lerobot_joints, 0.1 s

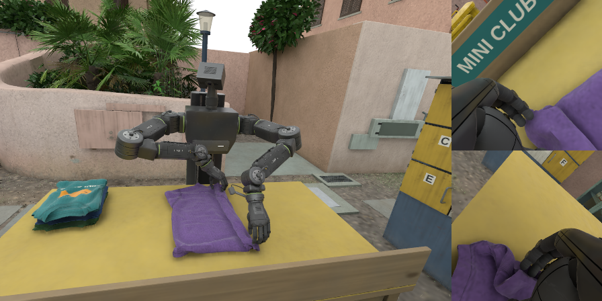R joints 85 34 -109 142 42 -51 47, 292 28 812, 0 1 -100, 26 97 1, 36, tips 13 15 104, 18 64 105, 4 63 105, -10 64 102, -23 65 92. L joints 95 23 -113 84 56 -55 78, 646 89 815, 2 0 -100, -100 0 -2, 35, tips 13 -15 104, 17 -63 106, 4 -63 105, -11 -64 102, -23 -65 92. Torso joints 621. Base. Camera 1220 -166 1329, -92 22 -32, 21 98 7
{"right_j1.pos": 85.2, "right_j2.pos": 33.6, "right_j3.pos": -108.9, "right_j4.pos": 141.5, "right_j5.pos": 42.4, "right_j6.pos": -50.9, "right_j7.pos": 47.2, "right_grip.pos": 44, "right_thumb_x.pos": 12.7, "right_thumb_y.pos": 15.2, "right_thumb_z.pos": 104.2, "right_index_x.pos": 17.7, "right_index_y.pos": 63.6, "right_index_z.pos": 105.0, "right_middle_x.pos": 3.5, "right_middle_y.pos": 63.5, "right_middle_z.pos": 105.3, "right_ring_x.pos": -10.5, "right_ring_y.pos": 63.9, "right_ring_z.pos": 102.1, "right_little_x.pos": -23.3, "right_little_y.pos": 65.0, "right_little_z.pos": 91.8, "left_j1.pos": 95.0, "left_j2.pos": 23.5, "left_j3.pos": -113.2, "left_j4.pos": 83.5, "left_j5.pos": 56.4, "left_j6.pos": -54.6, "left_j7.pos": 77.7, "left_grip.pos": 43, "left_thumb_x.pos": 12.9, "left_thumb_y.pos": -15.5, "left_thumb_z.pos": 104.3, "left_index_x.pos": 17.3, "left_index_y.pos": -62.9, "left_index_z.pos": 105.5, "left_middle_x.pos": 3.5, "left_middle_y.pos": -62.8, "left_middle_z.pos": 104.9, "left_ring_x.pos": -10.8, "left_ring_y.pos": -63.5, "left_ring_z.pos": 101.8, "left_little_x.pos": -23.0, "left_little_y.pos": -65.3, "left_little_z.pos": 91.6, "t1.pos": 620.9, "forward.pos": 0.0, "left.pos": 0.0, "turn_left.pos": 0.0}

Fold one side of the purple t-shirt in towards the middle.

{"right_j1.pos": 85.2, "right_j2.pos": 33.6, "right_j3.pos": -108.9, "right_j4.pos": 141.5, "right_j5.pos": 42.4, "right_j6.pos": -50.9, "right_j7.pos": 47.2, "right_grip.pos": 44, "right_thumb_x.pos": 12.6, "right_thumb_y.pos": 15.1, "right_thumb_z.pos": 104.1, "right_index_x.pos": 17.7, "right_index_y.pos": 64.1, "right_index_z.pos": 105.1, "right_middle_x.pos": 3.4, "right_middle_y.pos": 64.1, "right_middle_z.pos": 105.3, "right_ring_x.pos": -10.5, "right_ring_y.pos": 63.1, "right_ring_z.pos": 102.3, "right_little_x.pos": -23.4, "right_little_y.pos": 65.1, "right_little_z.pos": 91.8, "left_j1.pos": 94.5, "left_j2.pos": 22.7, "left_j3.pos": -113.1, "left_j4.pos": 83.1, "left_j5.pos": 55.6, "left_j6.pos": -57.1, "left_j7.pos": 81.5, "left_grip.pos": 43, "left_thumb_x.pos": 12.8, "left_thumb_y.pos": -15.3, "left_thumb_z.pos": 104.4, "left_index_x.pos": 17.3, "left_index_y.pos": -63.1, "left_index_z.pos": 105.7, "left_middle_x.pos": 3.5, "left_middle_y.pos": -62.8, "left_middle_z.pos": 104.9, "left_ring_x.pos": -10.7, "left_ring_y.pos": -63.2, "left_ring_z.pos": 102.0, "left_little_x.pos": -22.9, "left_little_y.pos": -65.2, "left_little_z.pos": 92.0, "t1.pos": 620.9, "forward.pos": -0.1, "left.pos": -0.1, "turn_left.pos": 0.0}
